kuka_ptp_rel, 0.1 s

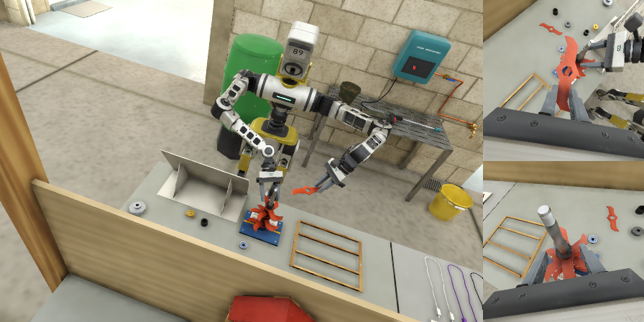R joints 88 9 -107 85 -138 47 72, 561 91 203, 63 37 -68, 51 -86 0, 60. L joints 106 56 -99 82 -65 70 -36, 545 261 344, 25 -43 -87, -86 -51 0, 22. Torso joints 469. Base. Camera 1470 45 1169, -74 -10 -66, -28 94 18

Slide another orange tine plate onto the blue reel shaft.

R: PTP_REL {A1 2.25, A2 1.86, A3 0.54, A4 4.30, A5 1.14, A6 2.03, A7 0.77}
L: PTP_REL {A1 -0.87, A2 -2.78, A3 0.79, A4 -2.65, A5 1.36, A6 1.18, A7 -3.82}
L: GRIP(12.5)
SET_torso({t1 -2.5})
